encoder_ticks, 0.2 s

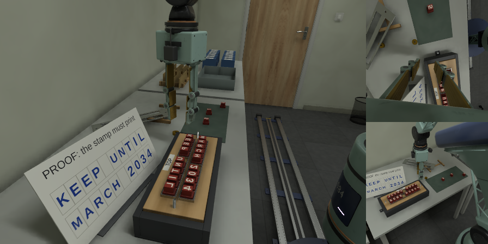R joints 2 26 120 2 35 107, 651 -15 125, -2 2 -100, -93 35 3, 54. Torso joints 37. Base. Camera 512 624 413, 18 -88 -43, -98 -21 3
2071,2347,3409,2071,2449,3266,54,37,0,0,2048

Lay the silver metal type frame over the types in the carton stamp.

2092,2396,3330,2032,2479,3361,58,37,0,0,2048
